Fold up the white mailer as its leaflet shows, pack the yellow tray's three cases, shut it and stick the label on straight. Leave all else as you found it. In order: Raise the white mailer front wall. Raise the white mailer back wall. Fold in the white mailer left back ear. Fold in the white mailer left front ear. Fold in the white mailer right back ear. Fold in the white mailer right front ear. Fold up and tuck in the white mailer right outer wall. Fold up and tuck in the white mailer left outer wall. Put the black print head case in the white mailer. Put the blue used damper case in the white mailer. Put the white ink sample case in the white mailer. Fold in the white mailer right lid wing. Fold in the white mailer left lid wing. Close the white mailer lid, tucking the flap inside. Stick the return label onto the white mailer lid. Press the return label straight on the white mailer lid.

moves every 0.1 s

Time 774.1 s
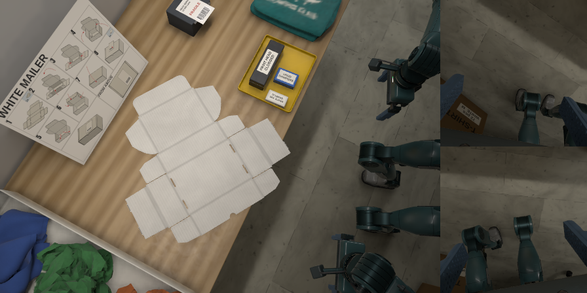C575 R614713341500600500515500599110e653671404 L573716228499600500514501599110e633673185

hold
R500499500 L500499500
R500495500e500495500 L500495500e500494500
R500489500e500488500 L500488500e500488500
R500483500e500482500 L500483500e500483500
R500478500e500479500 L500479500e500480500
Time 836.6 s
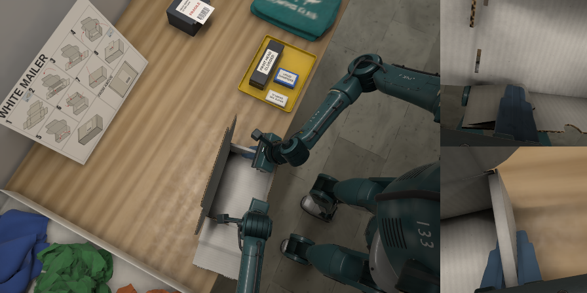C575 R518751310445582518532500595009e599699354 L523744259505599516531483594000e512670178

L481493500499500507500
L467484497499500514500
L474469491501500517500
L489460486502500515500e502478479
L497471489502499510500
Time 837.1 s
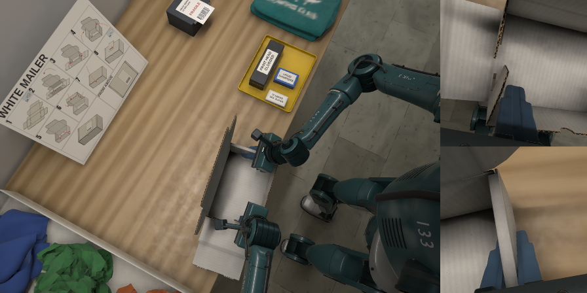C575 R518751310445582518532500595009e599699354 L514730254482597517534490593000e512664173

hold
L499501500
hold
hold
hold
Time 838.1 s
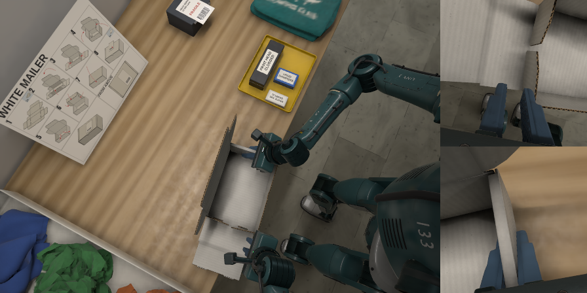C575 R518751310445582519532500595009e599699354 L518732236477595522533486594022e522660155

L507528463508494512540
L504533474509492516540
L503535480509491517540
L502536480509491517536
L501537480509492517500
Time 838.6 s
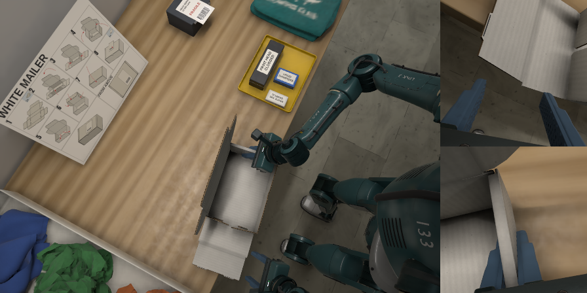C575 R518751310445582518532500595009e599699354 L521749222448580530524480595067e535665143

L497539485509493516500e501527509
L489544495506495511500e494531517
L480542503503498506500e491527520
L475524507501499502500
L477508507
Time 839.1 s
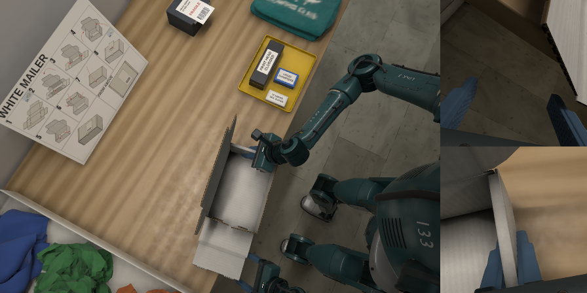C575 R518751310445582518532500595009e599699354 L513766221435569533522475594081e533678149

L486501505
L495500502
hold
hold
L497490499502502501500
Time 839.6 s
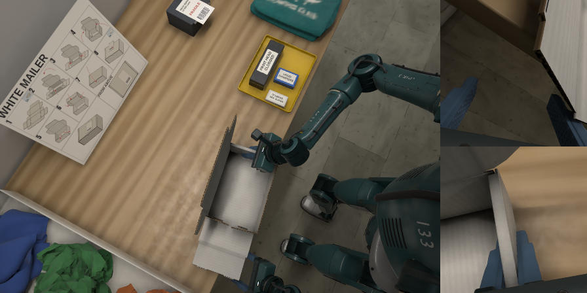C575 R518751310445582518532500595009e599699354 L511766221436569533522475594081e532677150

L495479498503504502500
L494474500503506502500
L493474505502507501500
L492476509501508500500
L492478512500509499500
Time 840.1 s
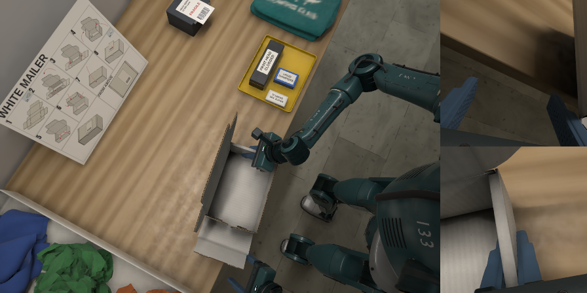C575 R518751310445582517532502595009e600699354 L508753223439566543534473590080e535668143

L490480514499509499500
L489482517499508498500
L488485519498508497500
L487488520497507497500
L484491520497506496500
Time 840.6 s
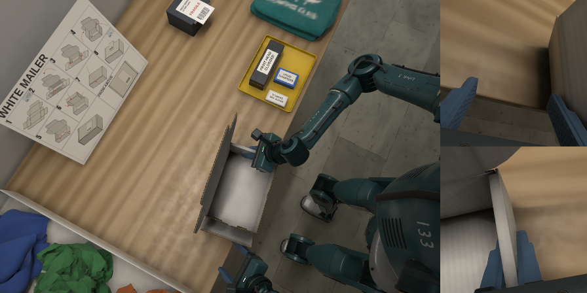C575 R518751310445582518532500595009e599699354 L503744231448571548545475586080e534663143

L482494518497505496500e485495512
L482495517496503496500e484496514
L483496517495500497500e483498516
L485497517495498497500
L486497516495498498500
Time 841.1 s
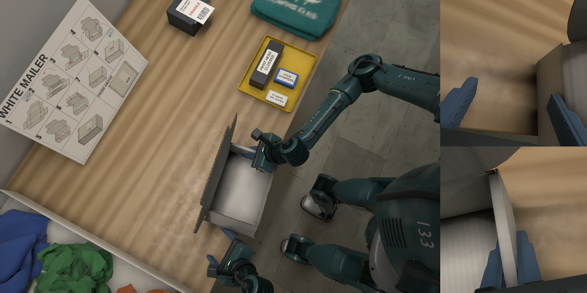C575 R518751310445582518532500595009e599699354 L494742240454577544546479586080e526662150

L490499510497498499500
hold
hold
hold
L498490503
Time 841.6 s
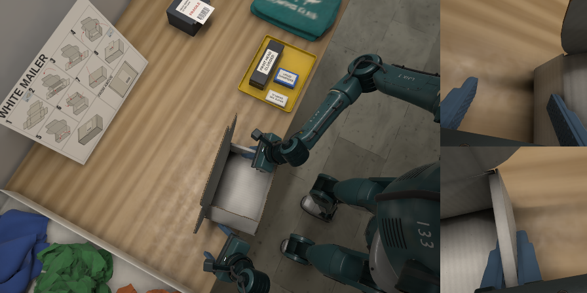C575 R518751310445582519532500595009e599699354 L493741241453578542545480587080e524662153

L497480505499499499500
L497476510
L497479514501501499500
L497490518502502499500
L497502518503502499500
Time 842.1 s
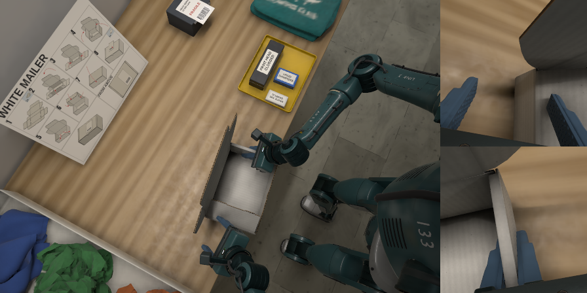C575 R518751310445582519532500595009e599699354 L492732247455578543545479586080e522659154

L498511517
L499515513502501499500
L499512508
L499507503
L499504501499500500500
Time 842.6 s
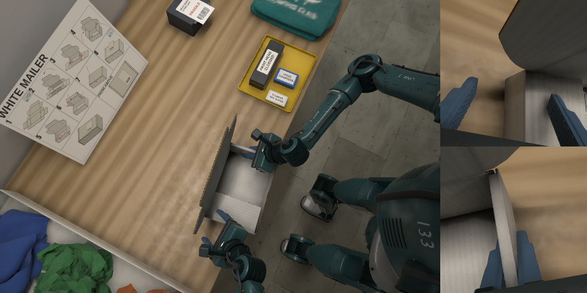C575 R518751310446582519532500595009e599699354 L492736252456577546547476585080e520662158

hold
L500504502499500500476
L503504510497498500500e491502514
L507507518494496501500e484505527
L506515517490493503500e482512537
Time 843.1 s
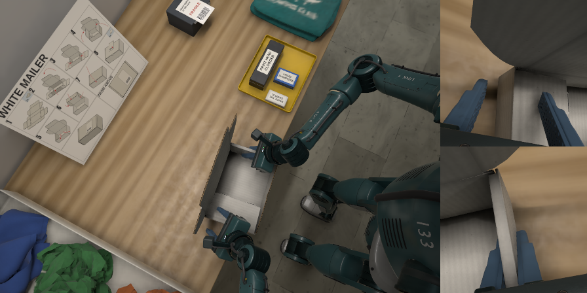C575 R518751310446582519532500595009e599699354 L494737256453578541544480588056e516663163

L504524511486491504500
L501530502485490504500
L499529496487491504500
L499520496492494503500
hold
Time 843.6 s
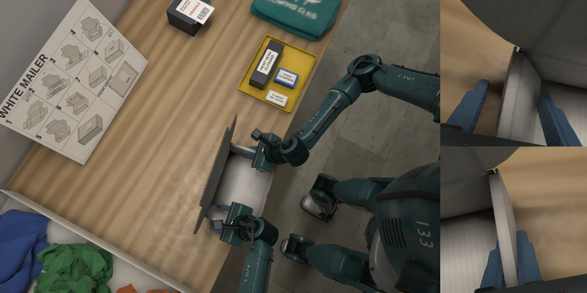C575 R518751310446582519532500595009e599699354 L495748257444581519531500595057e511672180

hold
hold
L498502498500500500460
L498502497500500500460
L498501497499500500460
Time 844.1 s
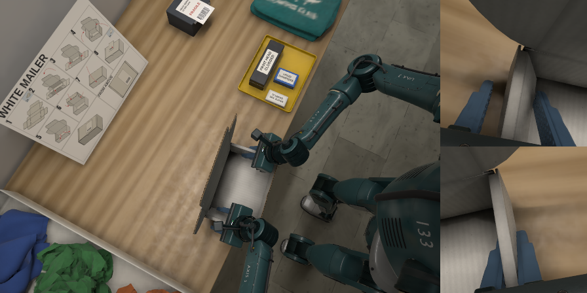C575 R518751310446582519532500595009e599699354 L495748257444581519531500595043e512672180

L498501498499500500460
L498501498500500500462
L495501495
hold
hold
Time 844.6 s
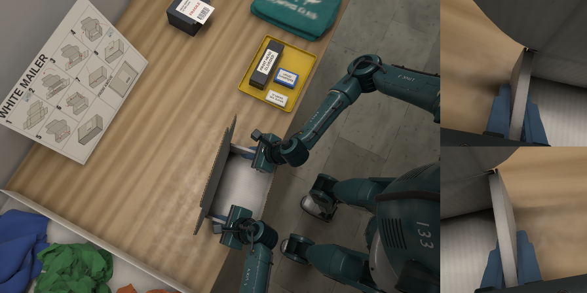C575 R518751310445582518532500595009e599699354 L494748255444581518531500595009e512671178

hold
L498502501
L498504501500501500497
L498510501
L498516501
L498521501500501499507
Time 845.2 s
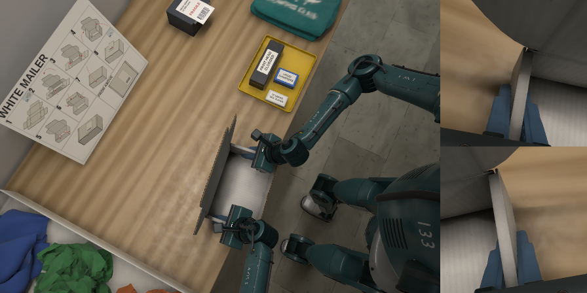C575 R518751310445582518532500595009e599699354 L494748255443580518531500595009e512672179

L499523501
L499519501500501499507
hold
L498516501
hold
R500512503 L496512502502501502490
